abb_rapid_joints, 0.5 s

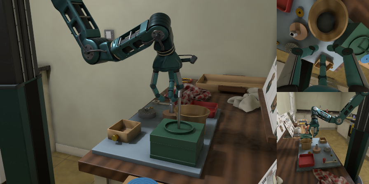R joints 32 28 87 44 -114 96, 493 -178 145, 6 -2 -100, -35 -94 0, 28, tips 0 -23 153, 19 11 152, -19 11 152. Torso joints 825. Base. Camera 410 -966 380, -3 96 -27, 100 2 -2
MoveAbsJ [32.5,28.4,86.6,44.2,-113.6,95.9], vmax, fine, tool0;
g_MoveTo 28.3;
Set_thumb [0.0,-22.6,152.5];
Set_index [19.4,11.2,152.4];
Set_middle [-19.4,11.2,152.4];
Set_torso [825.0];
Set_base [0.0,0.0,0.0];

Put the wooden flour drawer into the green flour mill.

MoveAbsJ [36.5,18.0,101.7,45.0,-107.9,96.1], vmax, fine, tool0;
g_MoveTo 18.7;
Set_thumb [0.0,-17.6,150.6];
Set_index [13.5,8.1,149.4];
Set_middle [-13.5,8.1,149.4];
Set_base [0.1,0.0,0.0];
